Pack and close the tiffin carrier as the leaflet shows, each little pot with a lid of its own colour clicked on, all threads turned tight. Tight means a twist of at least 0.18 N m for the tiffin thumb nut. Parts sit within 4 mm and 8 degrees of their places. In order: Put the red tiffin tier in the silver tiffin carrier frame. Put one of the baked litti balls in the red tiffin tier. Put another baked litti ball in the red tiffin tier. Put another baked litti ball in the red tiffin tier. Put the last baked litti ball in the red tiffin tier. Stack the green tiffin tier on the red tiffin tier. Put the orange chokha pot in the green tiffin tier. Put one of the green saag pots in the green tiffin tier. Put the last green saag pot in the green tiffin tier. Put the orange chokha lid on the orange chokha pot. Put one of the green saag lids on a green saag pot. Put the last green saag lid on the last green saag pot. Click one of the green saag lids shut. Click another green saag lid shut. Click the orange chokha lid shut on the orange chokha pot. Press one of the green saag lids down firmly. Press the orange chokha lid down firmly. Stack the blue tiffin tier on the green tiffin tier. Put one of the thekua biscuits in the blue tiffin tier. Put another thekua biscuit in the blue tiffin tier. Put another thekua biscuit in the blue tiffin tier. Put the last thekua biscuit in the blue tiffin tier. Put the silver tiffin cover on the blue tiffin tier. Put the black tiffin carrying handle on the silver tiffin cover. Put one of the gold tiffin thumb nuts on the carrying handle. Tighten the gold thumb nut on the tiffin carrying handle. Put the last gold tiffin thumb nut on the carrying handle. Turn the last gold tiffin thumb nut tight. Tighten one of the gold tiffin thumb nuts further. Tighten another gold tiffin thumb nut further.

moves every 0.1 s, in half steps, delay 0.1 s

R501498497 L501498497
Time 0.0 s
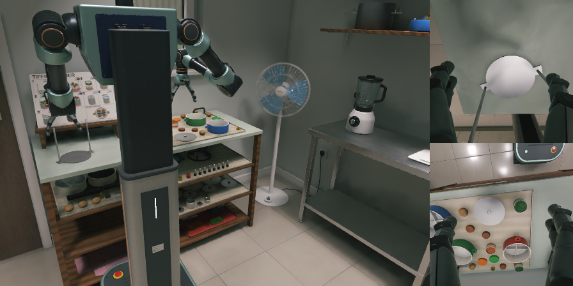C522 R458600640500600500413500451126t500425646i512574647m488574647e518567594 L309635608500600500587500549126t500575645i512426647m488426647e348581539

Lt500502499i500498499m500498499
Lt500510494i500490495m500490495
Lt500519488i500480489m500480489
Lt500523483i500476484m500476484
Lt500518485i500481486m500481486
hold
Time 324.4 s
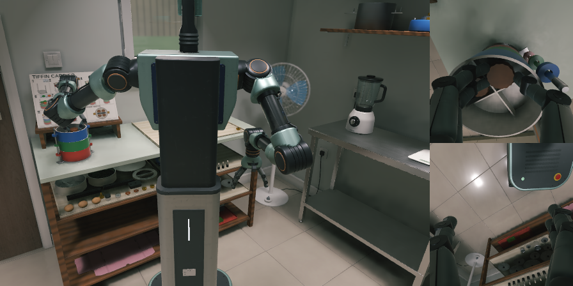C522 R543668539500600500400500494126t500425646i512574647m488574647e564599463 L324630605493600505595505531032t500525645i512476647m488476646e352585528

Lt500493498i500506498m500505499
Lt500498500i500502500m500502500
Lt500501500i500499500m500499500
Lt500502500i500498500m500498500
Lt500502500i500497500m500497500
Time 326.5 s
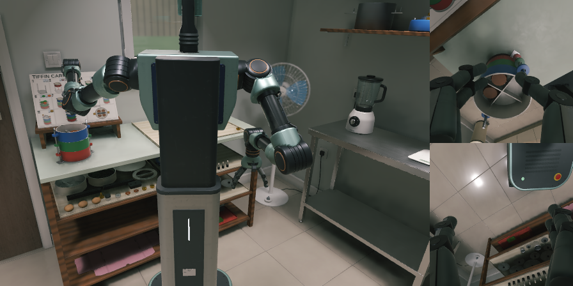C522 R543668539500600500400500494126t500425646i512574647m488574647e564599463 L327614619498600502598502482040t500529645i512472647m488472646e361581550

L508566533499536498500
L504548519500522500500
L501524506
hold
L502498499
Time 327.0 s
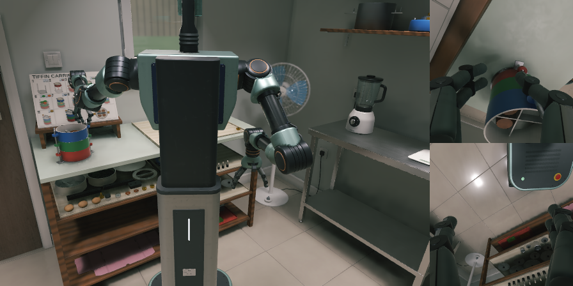C522 R543668539500600500400500494126t500425646i512574647m488574647e564599463 L328628627500600499590500456040t500529645i512472647m488472646e367580559

hold
B500499499
B504495493
B510487480
B516477465
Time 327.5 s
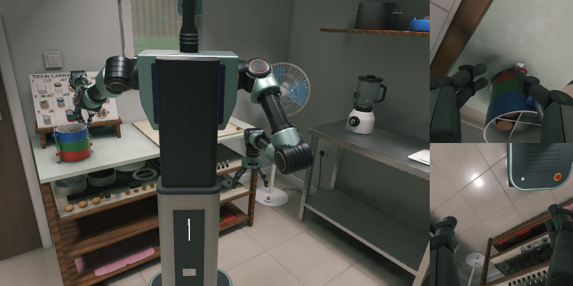C522 R544668538500600500400500496126t500425646i512574647m488574647e565599463 L331629630500600500589500454040t500529645i512472647m488472646e372580564

B521468453
B526460442
B529454434
B530452430
B531450427
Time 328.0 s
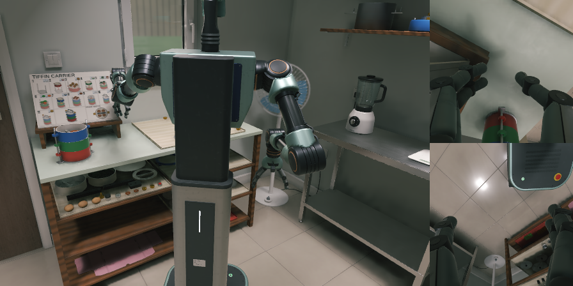C522 R573669538500600500401500516126t500425646i512574647m488574647e579599458 L383629672500600500578500437040t500529645i512472647m488472646e412580601

B529453431
B528455433
B525460440
B521467451
B515477466
